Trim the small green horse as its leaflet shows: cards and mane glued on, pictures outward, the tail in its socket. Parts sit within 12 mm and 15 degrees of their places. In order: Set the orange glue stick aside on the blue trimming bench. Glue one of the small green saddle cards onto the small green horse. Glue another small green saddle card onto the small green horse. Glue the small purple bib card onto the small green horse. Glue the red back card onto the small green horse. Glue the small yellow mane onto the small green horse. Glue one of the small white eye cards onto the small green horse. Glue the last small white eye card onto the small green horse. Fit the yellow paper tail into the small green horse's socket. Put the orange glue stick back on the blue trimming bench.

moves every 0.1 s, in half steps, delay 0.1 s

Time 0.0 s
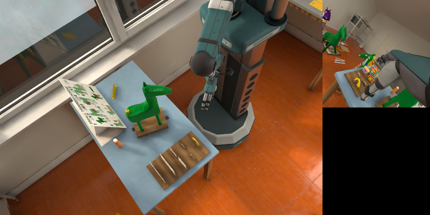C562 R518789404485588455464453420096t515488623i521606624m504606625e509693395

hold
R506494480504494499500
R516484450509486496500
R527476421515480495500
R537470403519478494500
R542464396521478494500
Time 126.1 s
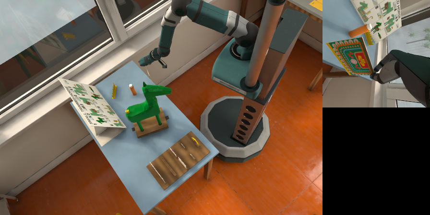C562 R427823501482589542403490478000t515540624i517551625m506545563e493694481

R610554510477530488500
R606552511477530488500
R581540508484522491500
R538518505493510495500
hold
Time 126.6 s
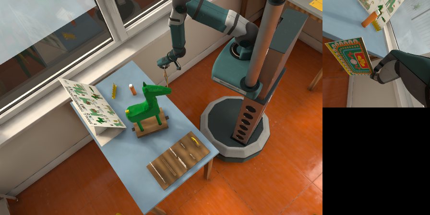C562 R455836502499597525400498505000t515540624i517551625m506545563e493697488

hold
hold
hold
R500498500
R500490500e500490500
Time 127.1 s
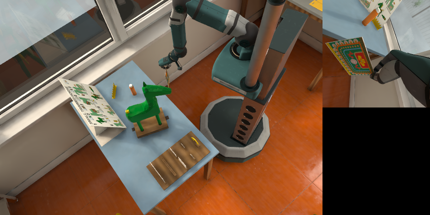C562 R456837503500597524400498506000t515540624i517551625m506545563e494697489

R500480500e500480500
R500472500e500472500
R500464500e500464500
R500454500e502454500
R500448500e504450499
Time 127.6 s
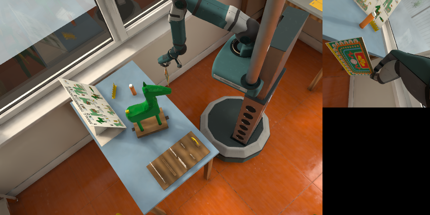C562 R456829503500597524400498506000t515540624i517551625m506545563e494691489

R502452500e504452499
R502462500e500460500
R500464500e498464500
R500460500e500460500
R500460500e500460500
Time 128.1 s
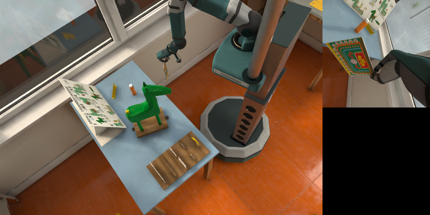C562 R456817503500597524400498506000t515540624i517551625m506545563e494679488

R500460500e500460500
R500462500t504509497i501492497e500462500
R500462500e500462500
R500460500e500460500
R500460500e500460500
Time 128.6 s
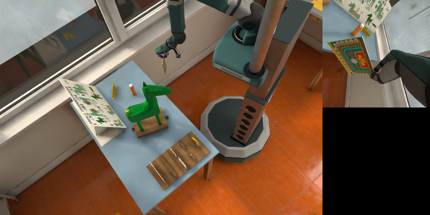C562 R456807503500597524400498506000t516540624i517551625m506545563e494668488

R500462502e500462500
R500462502e500462500
R500462500e500462500
R502462500e500462500
R502462500e500462500
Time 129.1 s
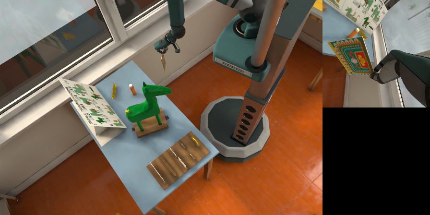C562 R456795503500597524400498506000t516540624i517551625m506545563e494657488

R500462500e498462500
R500460500e498460500
R500456500e500456500
R500456500e500456500
R500462500e498462500
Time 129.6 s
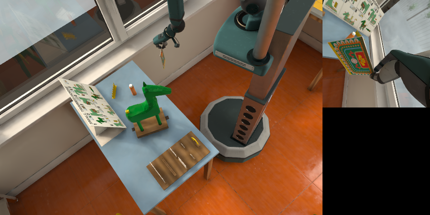C562 R456784503500597524400498506000t516540624i517551625m506545563e494646489

R500472500e494472501
R500482500e496482501
hold
hold
hold
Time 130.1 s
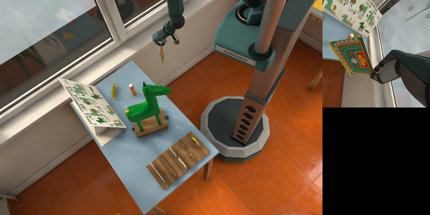C562 R456779503500597524400499506000t516540624i517551625m506545563e493639489

B506500498
B518500493
B531500487
B542499482
B552499478
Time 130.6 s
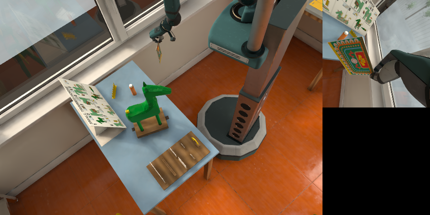C562 R450778511500597525400498508000t516540624i517551625m506545563e488639495

R498500502 B558499477
B561499476
B562499475
B559499476
B552499478
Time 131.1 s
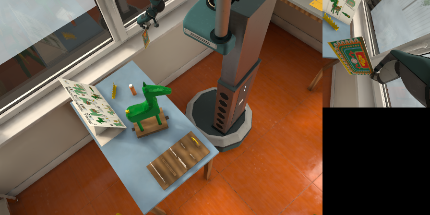C562 R432779540503597524401498516000t516540624i517551625m506545563e468639522

B543499482
B533499487
B520500493
hold
B502500506
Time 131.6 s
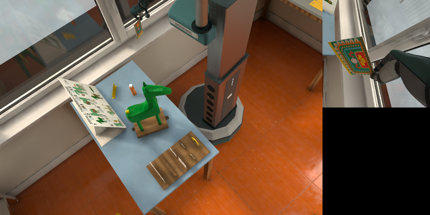C562 R420779562504597524403499523000t516540624i517551625m506545563e456639542

B504500515
R500500500 B509500524
B512500532
R498500500 B515500540
B518500548
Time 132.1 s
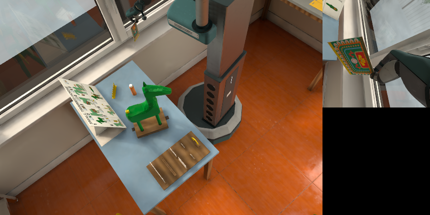C562 R412779556502597524401499515000t516540624i517551625m506545563e450639539

R500498498 B521501555
B523501562
R498502500 B525501566
R500500498 B527502571
B528502576
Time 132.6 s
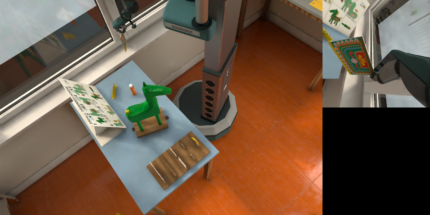C562 R392779534497597524400498492000t516540624i517551625m506545563e433639527

B529502578
B531502580
B531502581
B531502582
B530502581
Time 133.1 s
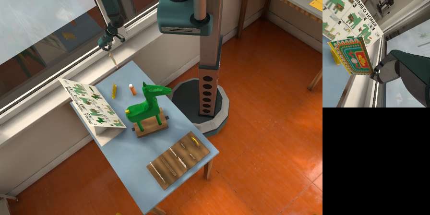C562 R373778504490597522406498465000t516540624i517551625m506545563e413639506

B530502579
B529502576
B528502572
B525502567
B523502561
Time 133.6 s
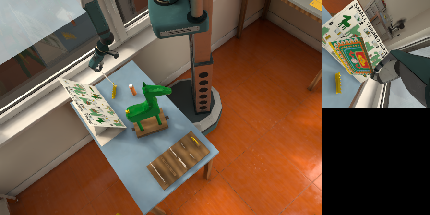C562 R364779466484597518420499439000t516540624i517551625m506545563e402639480

B521502554
B518501547
B515501539
R500500502 B513501532
Rt502509497 B510501524
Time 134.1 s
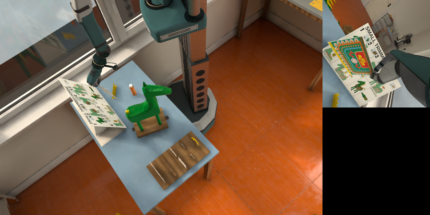C562 R364779438481597515435499424000t516540624i517551625m506545563e398639461

B506501515
R500498502
hold
hold
hold
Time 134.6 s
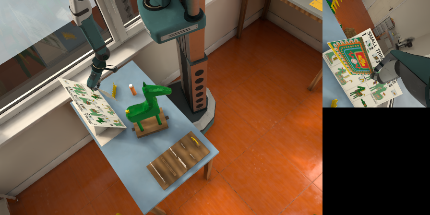C562 R365778434480597514438498422000t515540624i517551625m506545563e398639456

hold
R504506509503504493500 B500500500
R510514518505508487500
R513520526506512480500
R519528533509514474500
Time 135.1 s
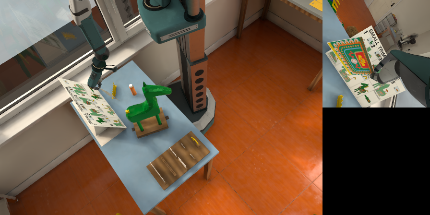C562 R366781436487598517435505424000t515540624i517551625m506545563e397639457

R526536546513520465500
R532544557516526456500
R535546562519532453500
R536546564521534451500
R536546564521534451500
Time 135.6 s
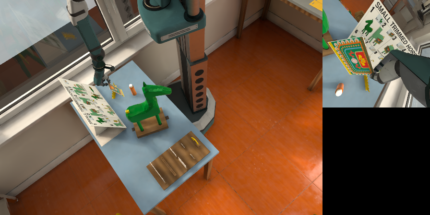C562 R377792451529591528427540444000t515540624i517551625m506545563e393644461

R538544566521534453500
R539542563523534452500
R539542561523536452500
R539542559523536454500
R538540558523534454500
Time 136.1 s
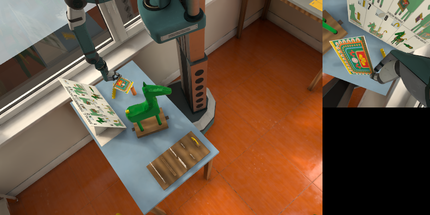C562 R389803469575561526442579480000t515540624i517551625m506545563e384659469

R539536553523534454500
R539534551523534454500
R535536544520528459500
R530538535518522466500
R522542520512516477500
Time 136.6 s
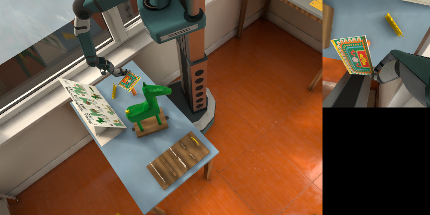C562 R400811482597521508478597511000t515540624i517551625m506545563e380684482

R514542509505508487500
R507526503503502495500
hold
R500500500
hold
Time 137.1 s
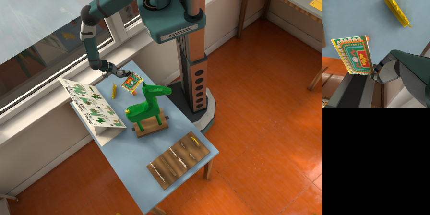C562 R403818484599512503488598516000t515540624i517551625m506545563e382698486

R498500500498498500500
R494508499490488500500
R492516500482480500500
R496514499485486499500
R500510500
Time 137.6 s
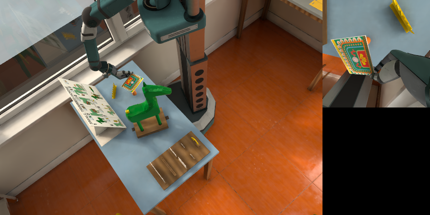C562 R401820484599513511487599506000t515540624i517551625m506545563e383700486

R498508500
R500510500
R500508500
hold
hold
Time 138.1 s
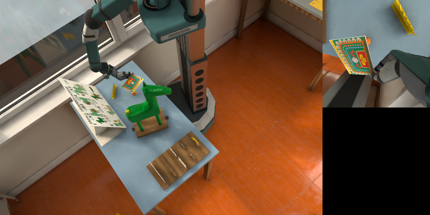C562 R401822484598512512487599505000t515540624i517551625m506545563e384703486

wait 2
R496492503502504500500
R493486506502506502500
R491496506
R491510506500504500500
R495510503
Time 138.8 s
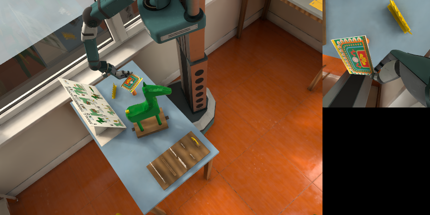C562 R400821485599513509486599506000t515540624i517551625m506545563e383702487

hold
hold
R500498498500500500500
R495492495500498500500
R490488490500496500500
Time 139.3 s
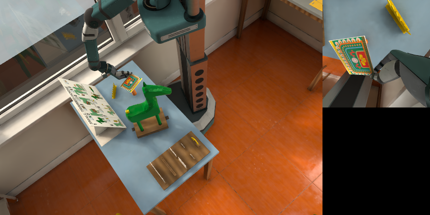C562 R399822485599513509487599507000t515540624i517551625m506545563e384704488

R489498486
R489510488500496500500
R494510493500498500500
hold
hold
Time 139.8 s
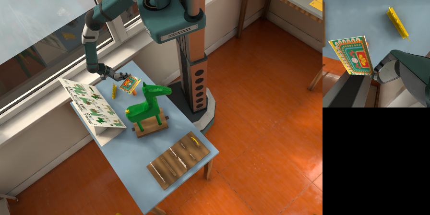C562 R397822483599513512486599507000t515540624i517551625m506545563e385705485

R500498500
R497490495502500502500
R494486489
R491498487502498500500
R491510487502498500500
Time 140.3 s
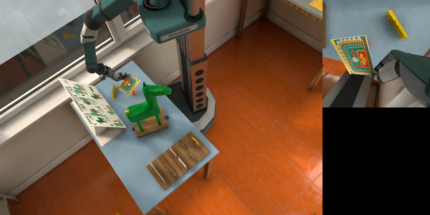C562 R396820481598513512486599508000t515540624i517551625m506545563e384703484

R494510493
R498504498
hold
hold
R497492495500498502500
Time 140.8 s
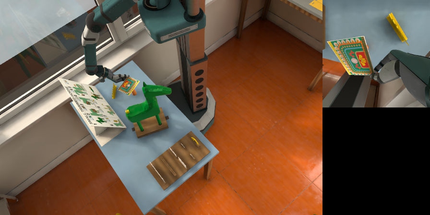C562 R395822480598513513486599509000t515540624i517551625m506545563e386706483

R492486489
R491496486500496502500
R491510487
R494510493
R498504498
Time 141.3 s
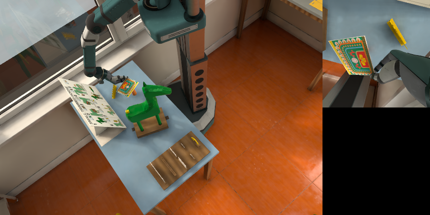C562 R393822477598515515484598509000t515540624i517551625m506545563e386706481

hold
R502500500500500500500
R506492499
R511486496500498500500
R513496495502498498500
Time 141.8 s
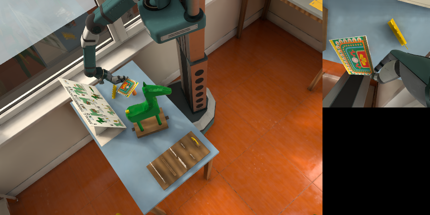C562 R393821477598514515484598509000t515540624i517551625m506545563e386706480

R513510495502498498500
R510510498
hold
hold
hold
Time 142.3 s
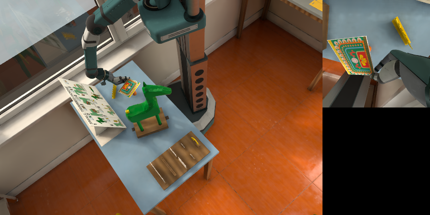C562 R396822476598513517485598509000t515540624i517551625m506545563e387706479

hold
R498480498498498500500
R498458498496496501500
R500452492493492507500
R503454483488486519500
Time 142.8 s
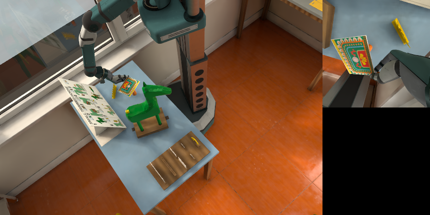C562 R395816476597515519483598507000t515540624i517551625m506545563e384700478

R507466474479476529500
R512480467473466538500
R513486465470462541500
R513486465472462540500
R513484465472462542500
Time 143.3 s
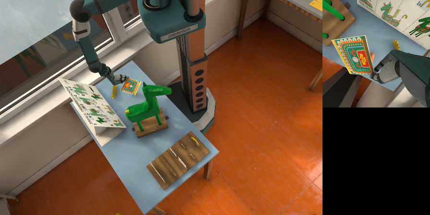C562 R397810468578550537456587477000t516540624i517551625m506545563e384675467

R513484465472460542500
R513484465473460540500
R511484463473458540500
R513482463474458542500
R514482460476460542500
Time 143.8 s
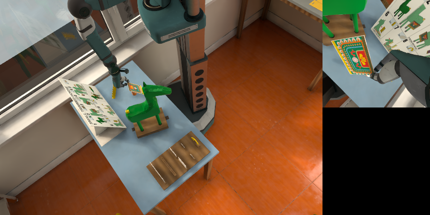C562 R399808459541581543444559442000t516540624i517551625m506545563e391660456

R518482458476460542500
R519482455476458542500
R519480455476458544500
R519478455476460544500
R521478455476462544500
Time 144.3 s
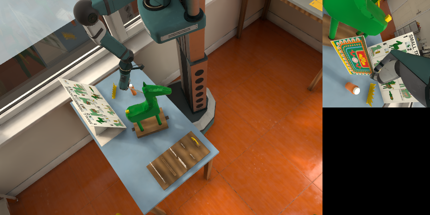C562 R402802446484595526460518410000t516540624i517551625m506545563e399660444

R519478455475462546500
R519476455475464548500
R520476457475466548500
R525476460475468546500
R527476460476470544500
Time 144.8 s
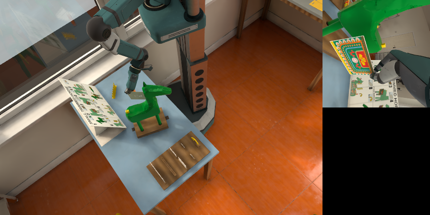C562 R405794433441581493492486401000t516540624i517551625m506545563e408673434

R527480460482476532500
R525486462488480521500
R516494476492488512500
hold
hold
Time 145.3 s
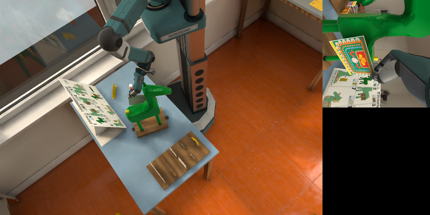C562 R410789424428564473514475404000t516540624i517551625m506545563e418682428

hold
R502500489500498500500
R504500481502496500500
R506500478504494497500
R508500478
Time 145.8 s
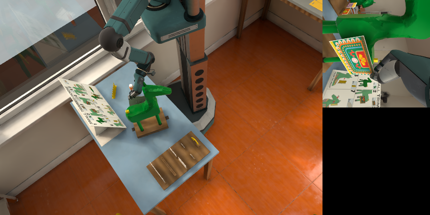C562 R411789421429564472516476404000t516540624i517551625m506545563e419682427

R508500478502494500500
R507500476502494500500
R508500478502494498500
R508500480502494498500
R508498480t503508498i501491497
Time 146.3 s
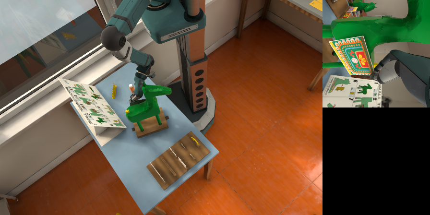C562 R413789415431566470520477405000t516540624i517551625m506545563e422678425

R508498480502496500500
R507500482502496500500
R505500487
R503500493500498500500
hold
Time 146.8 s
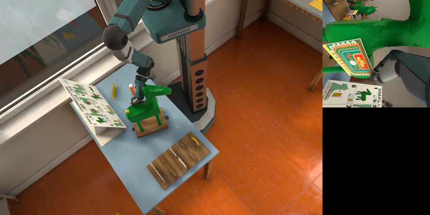C562 R414789410432566468523478405000t515539624i517551625m506545563e425676423

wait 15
Rt504510497
hold
hold
hold
hold
R500500502
R499500504
R499500504
hold
R500500502500500500500
hold
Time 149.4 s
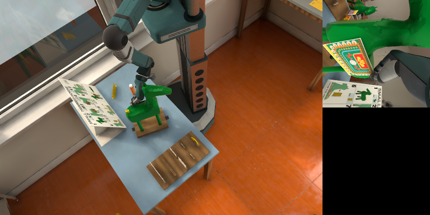C562 R414789411432566468524478405000t516540624i517551625m506545563e425676423

hold
hold
hold
R498500500
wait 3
R500500498
hold
R500500498
R500500498
hold
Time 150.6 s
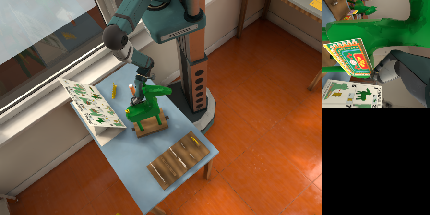C562 R414789411432566468523479405000t516540624i517551625m506545563e425676423

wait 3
Rt502505498i501496498
Rt499500500i500499500
Rt500498500i500502500
Rt500496500i499504500
Rt501493500i499509500m500499503
Rt501493500i499512500m500499506
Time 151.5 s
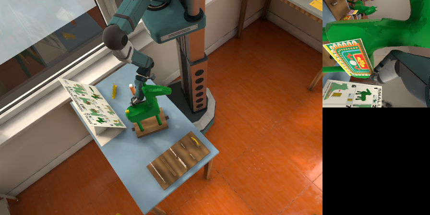C562 R414789410432566468524478405000t515537624i517551626m506545563e425676423

Rt500497500i499509499
Rt500501500i500503499m500501504
Rm500501503
Ri500499500m500500502
Rm500500502
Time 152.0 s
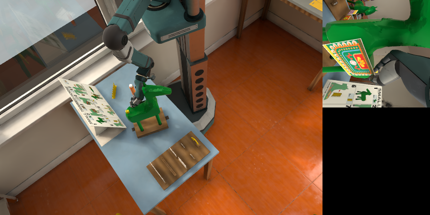C562 R414789410432566468523479405006t515533624i516561625m506545569e425676423

Rm500500502
hold
R498492500m500500502
R494478501500502500500
R486466503500504500500m500499501
R479458508500506502500m500499501
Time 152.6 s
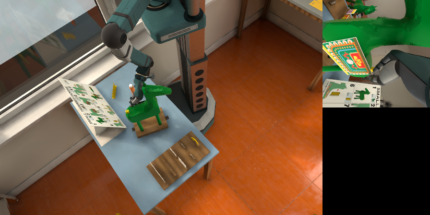C562 R414787410432566469523479405004t516534624i516561625m507545573e425674423

R476454501505508495500
R481452486512510479500m500499501
R494450471519512465500
R513448463523514454500
R532448455527514452500
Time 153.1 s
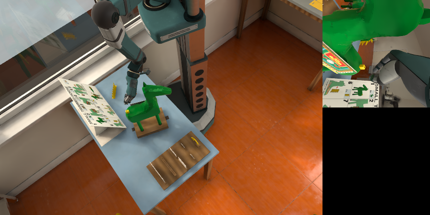C562 R410774407443580482511486402003t516534624i516561625m507543574e424651427

R547450448531512453500
R557458439534512456500
R566464432537512460500
R568470425538512464500
R570474422539514470500
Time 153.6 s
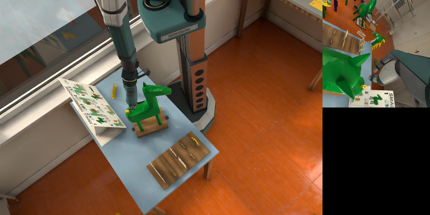C562 R423764395477597511499511401003t516534624i516561625m507543574e439623436

R568478425540516474500
R564480432539518480500
R549484449530514486500
R524492479
hold
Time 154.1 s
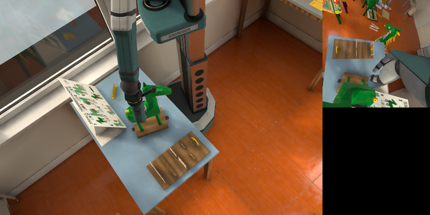C562 R441757377502589545491545411003t516534624i516561625m507543574e448625431

R501500504500500500500
hold
hold
hold
hold
